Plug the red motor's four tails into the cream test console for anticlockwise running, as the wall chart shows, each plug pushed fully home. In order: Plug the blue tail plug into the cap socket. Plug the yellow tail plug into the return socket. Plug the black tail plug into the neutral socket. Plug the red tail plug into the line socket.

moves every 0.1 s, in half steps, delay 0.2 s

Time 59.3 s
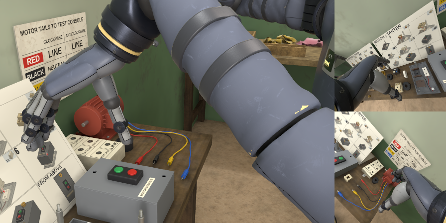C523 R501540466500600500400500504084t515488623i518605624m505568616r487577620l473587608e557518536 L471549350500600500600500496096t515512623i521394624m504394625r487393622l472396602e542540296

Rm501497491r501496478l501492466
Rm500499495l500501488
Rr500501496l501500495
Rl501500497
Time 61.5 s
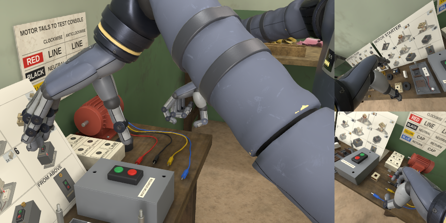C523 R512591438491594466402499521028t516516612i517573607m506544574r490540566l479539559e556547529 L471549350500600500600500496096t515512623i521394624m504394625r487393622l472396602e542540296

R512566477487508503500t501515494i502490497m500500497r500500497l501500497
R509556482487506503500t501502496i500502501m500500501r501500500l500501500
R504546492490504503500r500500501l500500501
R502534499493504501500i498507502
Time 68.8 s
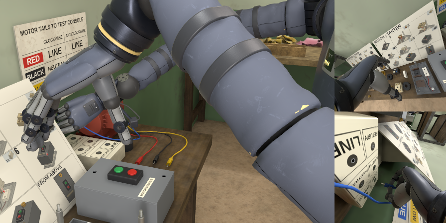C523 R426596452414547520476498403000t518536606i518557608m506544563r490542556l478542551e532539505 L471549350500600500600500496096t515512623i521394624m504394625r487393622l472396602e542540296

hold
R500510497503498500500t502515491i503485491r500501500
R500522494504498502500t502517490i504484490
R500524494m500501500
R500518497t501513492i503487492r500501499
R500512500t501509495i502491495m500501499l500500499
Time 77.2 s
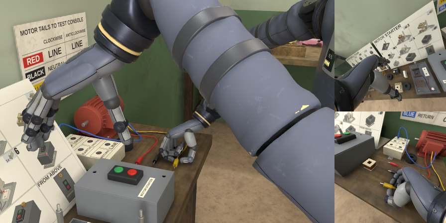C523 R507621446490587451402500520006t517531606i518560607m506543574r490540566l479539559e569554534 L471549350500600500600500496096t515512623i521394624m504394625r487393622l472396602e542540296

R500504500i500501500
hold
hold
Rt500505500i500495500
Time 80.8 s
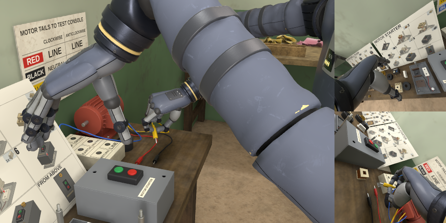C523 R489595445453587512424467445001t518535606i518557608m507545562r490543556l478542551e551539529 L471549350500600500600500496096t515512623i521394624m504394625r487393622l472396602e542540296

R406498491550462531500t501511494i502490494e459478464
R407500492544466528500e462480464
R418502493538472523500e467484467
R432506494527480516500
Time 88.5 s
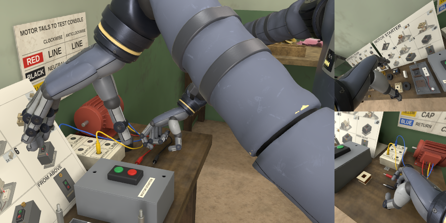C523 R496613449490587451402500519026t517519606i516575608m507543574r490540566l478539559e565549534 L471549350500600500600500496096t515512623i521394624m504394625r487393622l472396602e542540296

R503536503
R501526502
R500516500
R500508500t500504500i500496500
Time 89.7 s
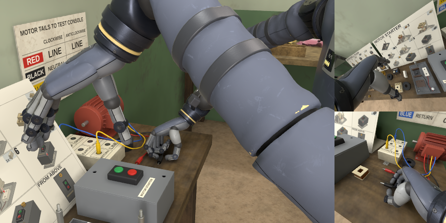C523 R497620449489587451402500522009t517529607i518562608m507543574r490540566l478539559e567554533 L471549350500600500600500496096t515512623i521394624m504394625r487393622l472396602e542540296

R500502500t500503500r500500501l500500501
R500504500t500503499i500497499m500500499r500500499l500500499
R500504500t500502500i500501500m500500501r500500499l500500501
R500504500i500501500
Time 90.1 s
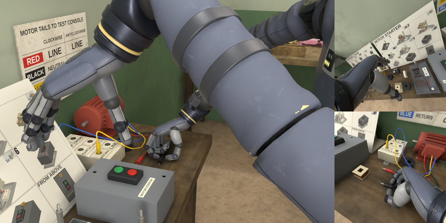C523 R497621449489587451402500522006t518531606i518561608m506543574r490540566l479539559e567554533 L471549350500600500600500496096t515512623i521394624m504394625r487393622l472396602e542540296

Rl500500501
hold
Rt500503500i500496500
Rt500504500
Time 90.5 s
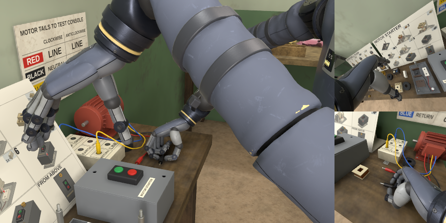C523 R497621449489587451402500522004t518533606i518561608m506543575r490540566l479539560e567554533 L471549350500600500600500496096t515512623i521394624m504394625r487393622l472396602e542540296

Ri501495500
Rt500500499i500499499
R500500500t500504497i501495497m500500498r500500498l500500498
R500498500t500508495i501492495m500500497r500500497l501500497
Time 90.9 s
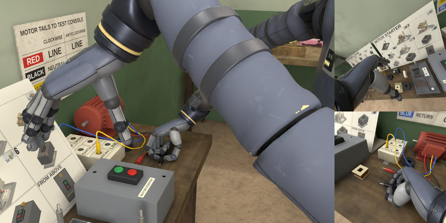C523 R497621449489587451402500522001t518535607i518559608m506543574r490540566l479539560e567554533 L471549350500600500600500496096t515512623i521394624m504394625r487393622l472396602e542540296

R500496500t500506497i501494497
R500488500t500503499i500496499m500500497r500500497l501501497
R500480500m500500497r500500497
R500466500m500500497l501500498
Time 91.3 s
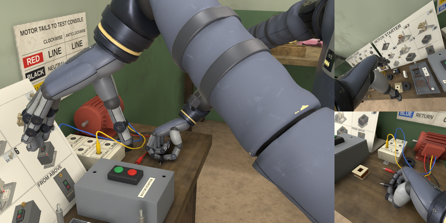C523 R497621449489587451402500522000t518536605i518558607m506543572r490540563l479539557e567554533 L471549350500600500600500497096t515512623i521394624m504394625r487393622l472396602e542540296

R500458500t501504498i501496498m500500497r500500497l500500498e495474510
R500458500
R500464500t501505498m500500497r500501497l500500498
R500480500
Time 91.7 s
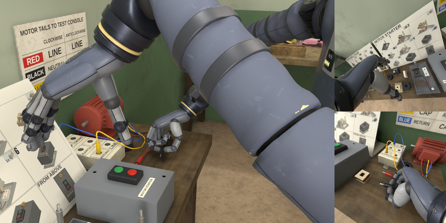C523 R497613450489587451402500522000t518535606i518558608m506543568r490540560l479540554e566551534 L471549350500600500600500496096t515512623i521394624m504394625r487393622l472396602e542540296

Rm500500497r500501498l500501498
hold
R500500500
R500498500501498502500m500501498r500501499l500501499
R496490498508492506500
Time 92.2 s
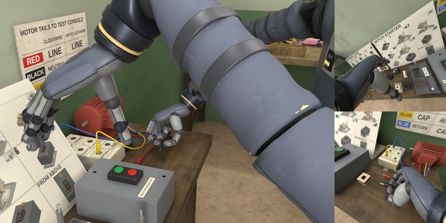C523 R497610449489587451402500522000t518536606i519558608m506543565r490541557l478540552e566548535 L471549350500600500600500496096t515512623i521394624m504394625r487393622l472396602e542540296

R490480501519484513500
R484470500528474521500m500501500r499502499
R480464498536468527500
R476460497541464530500
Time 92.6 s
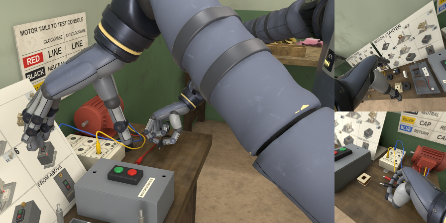C523 R496608450488589457401494515000t518536606i519558608m506544563r490542556l478541551e565547535 L471549350500600500600500496096t515512623i521394624m504394625r487393622l472396602e542540296

R473460499544460534500
R469460500547458537500e480470498
R467464501548458535500i501494497
R462464501547460534500i500495498
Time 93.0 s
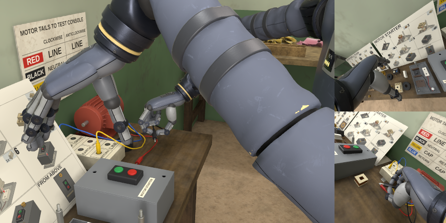C523 R490600450475595479405472484001t518536606i519558608m506545563r490543556l478542551e562543535 L471549350500600500600500496096t515512623i521394624m504394625r487393622l472396602e542540296

R459468504545460535500
R454472505545458535500t501506498i501494497
R445476507547458537500t501507497i502493496
R432482510547458537500t501508496i502492495
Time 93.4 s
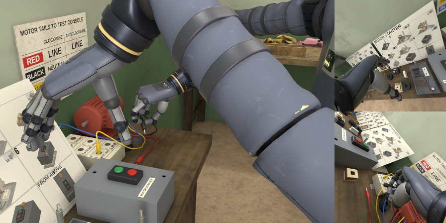C523 R481592451453588501426462445001t518536606i518558608m506545563r490543556l478542551e558537534 L471549349500600500600500497096t515512623i521394624m504394625r487393622l472396602e542540296

R424490512547460534500t501509496i502491495e470474483
R415494514546460532500t501510495i501490495e465476477
R411498515543460532500e464488473
R415506517537466529500
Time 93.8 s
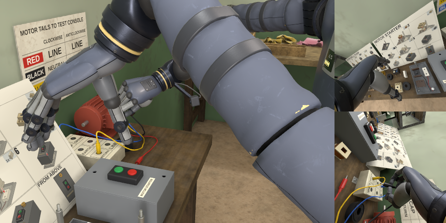C523 R466587454430570511457471414000t518536606i519558607m506545563r490543556l478542551e553532532 L471548350500600500600500496096t515512623i521394624m504394625r487393622l472396602e542540296

R425510516531474524500
R446524514519482516500
R468534511509492508500i502491495
R487536506
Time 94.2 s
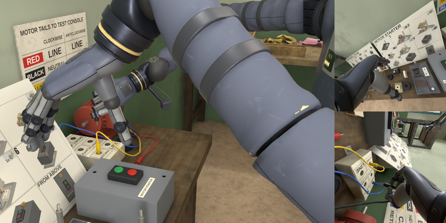C523 R447588457414551509485492401000t518536606i518557608m506545563r490543556l478542551e546532526 L471549350500600500600500497096t515512623i521394624m504394625r487393622l472396602e542540296

R496526501501500502500t500507497i501493497
R500514500t500505498i501495498m500500499
hold
hold
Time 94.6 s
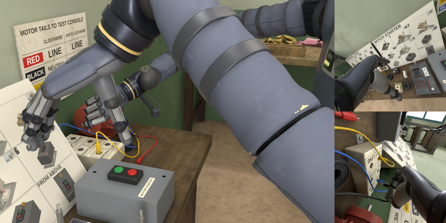C523 R443594458412547507489496401000t518536606i519557608m506545563r490543556l478542551e545540523 L471549350500600500600500496096t515512623i521394624m504394625r487393622l472396602e542540296

hold
hold
hold
hold
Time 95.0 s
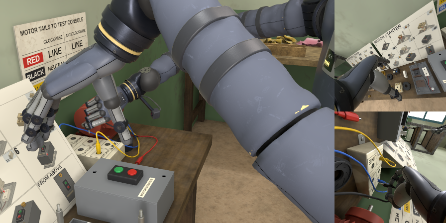C523 R443595458412547507489496401001t518536606i519558608m506545562r490543556l478542551e545541523 L471549350500600500600500496096t515512623i521394624m504394625r487393622l472396602e542540296

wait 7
R503514497501498502500
R502526496t501507496i501493496m500500501
R502526496501500502500t501508496i501492496
R500518500
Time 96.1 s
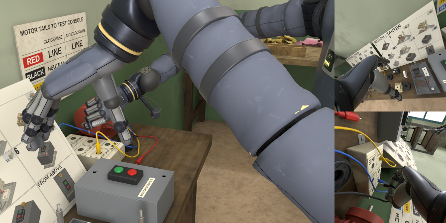C523 R443596458412547507490496401000t518536606i519558608m506545562r490543556l478542551e546542523 L471549350500600500600500496096t515512623i521394624m504394625r487393622l472396602e542540296

R500514500t500508496
R502510499
R500510500
R500510500
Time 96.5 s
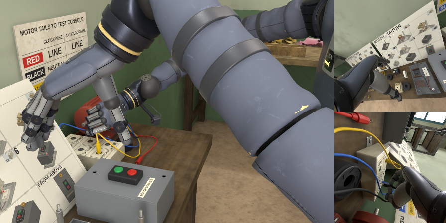C523 R443600458412546507490496401000t518536606i519557608m506545563r490543556l478542551e546547521 L471549350500600500600500496096t515512623i521394624m504394625r487393622l472396602e542540296

R500512500
R501516502t501510495i501490495
R501520502t502512494i502489494
R500522500t502514492i503487492
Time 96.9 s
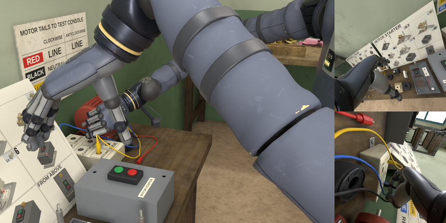C523 R443602458412546507490496401000t517536606i519557608m506545563r490543556l478542551e547549521 L471549349500600500600500496096t515512623i521394624m504394625r487393622l472396602e542540296

R501524502t503515491i503486491
R501528502t503517491i503484490
R501530502t504517490i504483489
R500526500500500500500
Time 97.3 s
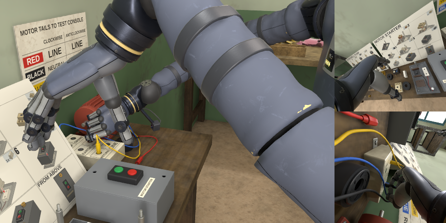C523 R443604458411546507490496401000t516537605i518558608m506545563r490543556l478542551e547552520 L471548349500600500600500496096t515512623i521394624m504394625r487393622l472396602e542540296

hold
hold
hold
R500512500
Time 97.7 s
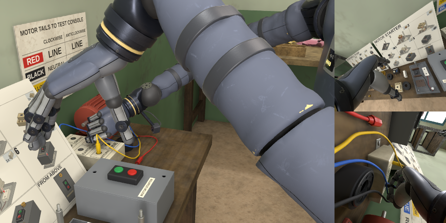C523 R443606458411545507490496401000t514537605i518558608m506545563r490543556l478542551e548554519 L472548349500600500600500496096t515512623i521394624m504394625r487393622l472396602e542540296

R500502500
R500496500
R500492500
hold
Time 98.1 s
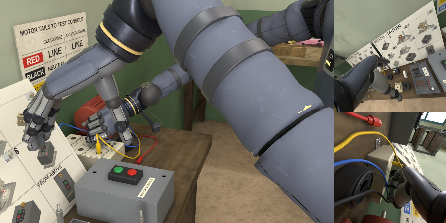C523 R443605458411546507490496401000t515537605i518557608m506545563r490543556l478542551e548553520 L471549349500600500600500496096t515512623i521394624m504394625r487393622l472396602e542541296

Rt504513493i503487492m500500499
R502494499t503514493i503486492
Rt503516491i503485490
hold
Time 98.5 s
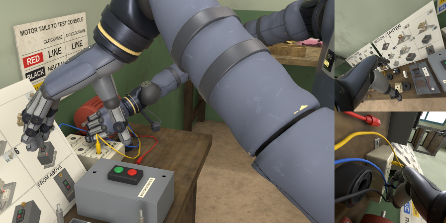C523 R443605458411546507490496401000t516536606i518557608m506545563r490543556l478542551e548552520 L471549350500600500600500497096t515512623i521394624m504394625r487393622l472396602e542540296

R500498500t502512494i502489493m500499503r500499502l500500501
R502502499t501502498i500498497m500498507r500498506l500499503
Rt501495501i499505499m500499507r501496507l501497506
Rt501494502i499506500m500500509r500498508l501498507
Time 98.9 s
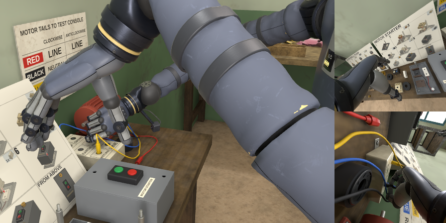C523 R443605458411546507490496401000t516536606i518557608m506544563r490543557l478541552e548552520 L471549350500600500600500496096t515512623i521394624m504394625r487393622l472396602e542540297

R507498499t501494502i499506500
R516492500t501496500i500504500
R523480499t501499499i500502500m500500502
R527470498t500501499i500500501r500500501
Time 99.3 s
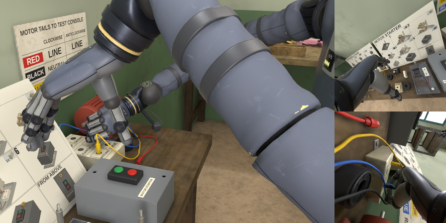C523 R444604458411546507490496401008t517531608i518564608m506544573r490540565l479539559e548552520 L471549350500600500600500496096t515512623i521394624m504394625r487393622l472396602e542540296

R527462495499500498500
R528454492495504497500i500498500
R539446488485514489500
R553444482476522481500
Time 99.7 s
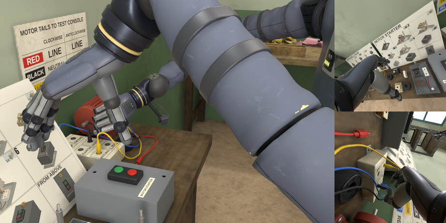C523 R449597457412546507489496401008t518531606i518564608m506543574r490540566l478539559e549545525 L471549350500600500600500496096t515512623i521394624m504394625r487393622l472396602e542540296

R563456476464530473500e510462518
R563474473454538468500t499495500i499504500e510484512
R557488475452542465500t499488501i499513500
R550494479453542466500t498485502i498516501
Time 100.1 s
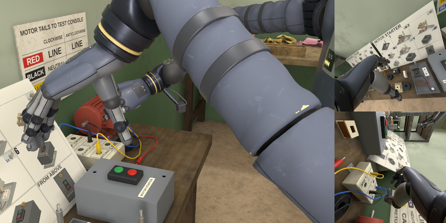C523 R462588453422562511469478407007t518531606i518563608m506543574r490540566l478539559e551535529 L471549349500600500600500496096t515512623i521394624m504394625r487393622l472396602e542540296

R544500484453542466500
R539502488452542465500t499493501
R535506494452542465500
R531510497452542465500
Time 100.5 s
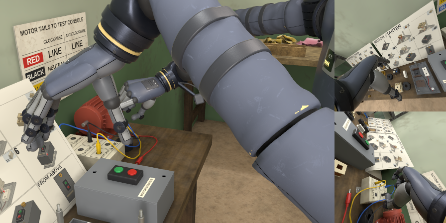C523 R473588448444583507435462434030t516516608i516579609m506543574r490540566l478539559e553537531 L471549350500600500600500496096t515512623i521394624m504394625r487393622l472396602e542540296

R527516498453542466500e508518501
R524524498453542466500e508520501
R521536500453540466500e512526498
R517544501456538469500e514530498
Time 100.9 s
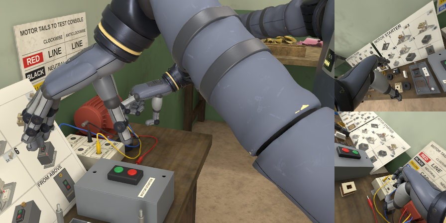C523 R480591447467594488410465473032t516514608i516579609m506543574r490540566l478539559e555542531 L471549350500600500600500496096t515512623i521394624m504394625r487393622l472396602e542540296

R513550502461536473500e513530497
R508554504465532474500
R504552502472526479500
R501550502476520484500
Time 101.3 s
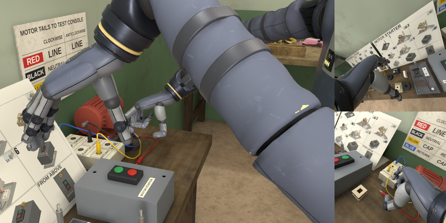C523 R484601446482592465402484508032t516514608i516579609m506543574r490540566l478539559e558548531 L471549350500600500600500496096t515512623i521394624m504394625r487393622l472396602e542540296

R501542502481514487500
R501532502487510490500
R500516500493506495500
hold
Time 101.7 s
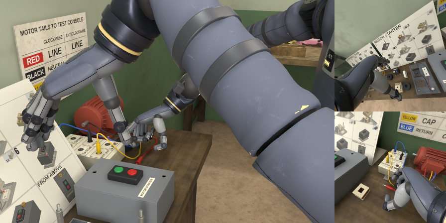C523 R485610446487587453403499523032t516514608i516579609m506543574r490540566l478539559e560553529 L471549350500600500600500496096t515512623i521394624m504394625r487393622l472396602e542540296

hold
hold
R500518503
R500536506501498502500
R501538504
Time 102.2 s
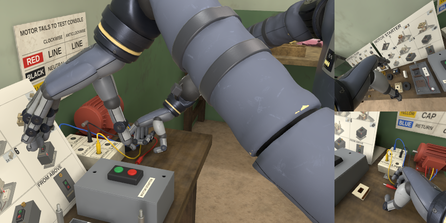C523 R485612446488586451403500525032t516514608i516579609m506543574r490540566l478539559e560555529 L471549350500600500600500496096t515512623i521394624m504394625r487393622l472396602e542540296

R501526502
R502514499
R500508500t500504498i500496498e496498498
R502506499t501512498i501488499
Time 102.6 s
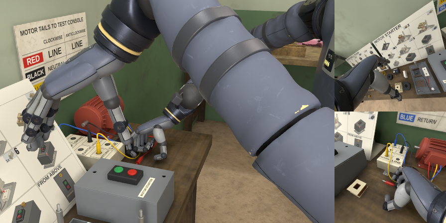C523 R485619447488587451403500524032t516514608i516579609m506543574r490540566l478539559e562558528 L471549350500600500600500496096t515512623i521394624m504394625r487393622l472396602e542540296

R502506499
R503506497t502511499i502488500
Ri501495500
R504502499t501504500i501495500
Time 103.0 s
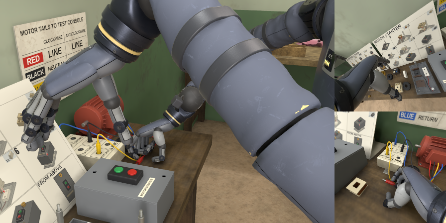C523 R485620447487587452403499524019t516523607i517570608m506543574r490540566l478539559e561558527 L471549350500600500600500496096t515512623i521394624m504394625r487393622l472396602e542540296

Rt500503500i500496500
Rt499497500i500497499
R501500502t500499499i501493498m500500498r500500498l500500499
Rt500502500i500498500m500501500r500501500l500500501
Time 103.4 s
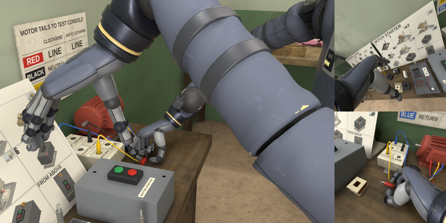C523 R486621447487587452403499524009t518530606i518564608m506543574r490540566l478539559e561558527 L471549350500600500600500496096t515512623i521394624m504394625r487393622l472396602e542540296

R501502502m500500501r500501500
Rt500501500i500499500m500500501r500500501
R500504500t501503498i501495498m500500499r500500499l501500499
Rt500501500i500501500m500501500r500499500l501500500
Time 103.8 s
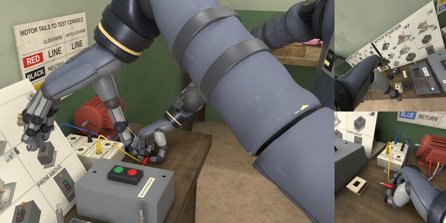C523 R486621447487587451403499524007t517531606i518561608m506544574r490541566l478539560e562558528 L471549350500600500600500496096t515512623i521394624m504394625r487393622l472396602e542540296

R500506500t500502499i500498499m500500499r500500499l501500499
Rt500502501i500497501m500500501r500500501l500500501
Rt500504501
hold
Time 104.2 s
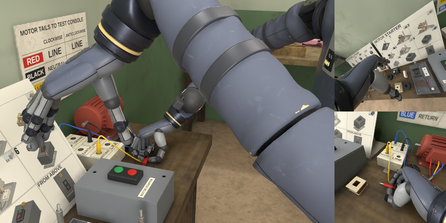C523 R486621447487587452403499524004t518533606i519560606m506544574r490540566l479539559e562558527 L471549350500600500600500496096t515512623i521394624m504394625r487393622l472396602e542540296

Rt500501500i500499500
Rt500505497i501495498m500500498r500500498l500500498
Rt501509495i502491496m500500497r500500497l501500497
Rt501510494i502490495
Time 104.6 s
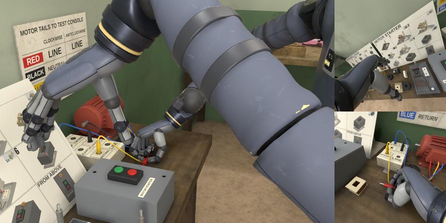C523 R485621447487587452403499524001t518535607i518558607m506544574r490540566l479539560e562558527 L471549350500600500600500496096t515512623i521394624m504394625r487393622l472396602e542540296

Rm500500497r500500497l501501497
R503502497t501510495i501490495m500500497r500500497
R503500497m500500497l500500498
R502498499m500500497r500500497l500500498
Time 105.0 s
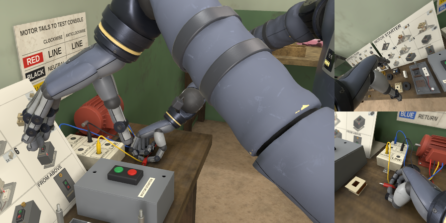C523 R485621447487587452403499524000t518536606i519558607m506544571r490540563l479539557e562558527 L471549350500600500600500496096t515512623i521394624m504394625r487393622l472396602e542540296

R502492499
R502482499m500500497r500501497l500501498
R500466500t500507497i501493497m500500497r500501497l500501498
R500456500t500504498i501495498m500500497l500501498
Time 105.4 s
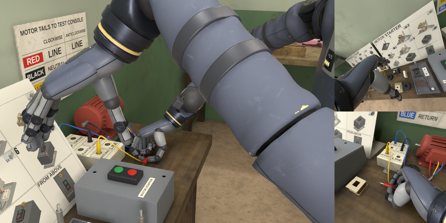C523 R486620447488587452403500524000t518536606i518558607m506544567r490540560l479540554e562558528 L471549350500600500600500497096t515512623i521394624m504394625r487393622l472396602e542540296

R500458500m500501497r500501498l500501498
R500464500
R500478500r500501499
hold
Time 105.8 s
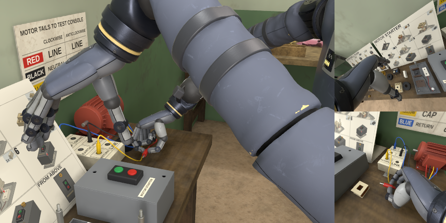C523 R486613447487587452403499524000t518536606i518558608m506544564r490541557l478541552e561555529 L471549350500600500600500497096t515512623i521394624m504394625r487393622l472396602e542540296

hold
Rr499501499
R500498500503500500500
R497490500510494505500
R496480498520484512500
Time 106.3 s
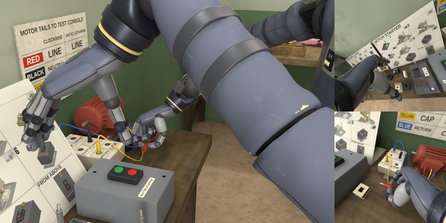C523 R486610447487587452403499524000t518536606i519558608m506545563r490542556l478542551e561554530 L471549350500600500600500496096t515512623i521394624m504394625r487393622l472396602e542540296

R493472498530478517500e480476498
R490466498538472520500
R489460496545466525500
R487458498549464527500
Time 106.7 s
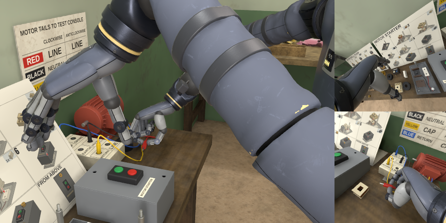C523 R485606447485591463402489514000t518536606i519557608m506545563r489542556l478542551e559551530 L471549350500600500600500496096t515512623i521394624m504394625r487393622l472396602e542540296

R486458496552464527500
R483462499552464527500
R483464499550462528500e481470496
R482468500550462528500e483468499
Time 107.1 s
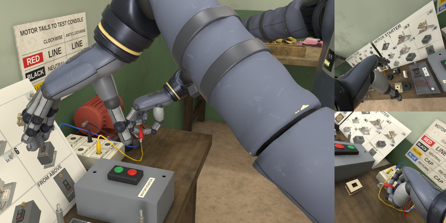C523 R482598448473596491406471481000t518536606i519557608m506545563r489542556l478542551e554545529 L471549350500600500600500496096t515512623i521394624m504394625r487393622l472396602e542540296

R479470502550462528500e485468497
R475476505549462527500r500501500
R470482507549462527500t500506497i501494497
R462490508550464528500
